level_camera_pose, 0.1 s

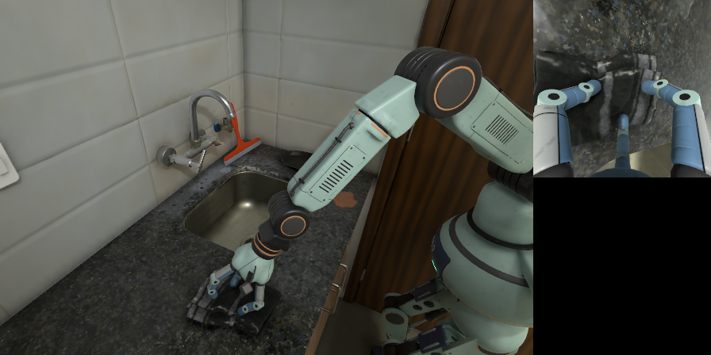R -69 608 402, -48 86 -15, -67 -25 70, 65, tips 0 -42 146, 34 20 146, -33 21 145. Camera 1480, 1 57 82, 100 -2 0
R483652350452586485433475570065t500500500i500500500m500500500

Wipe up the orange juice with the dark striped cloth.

R483654351452586485433474570025t500517497i481489494m518487495
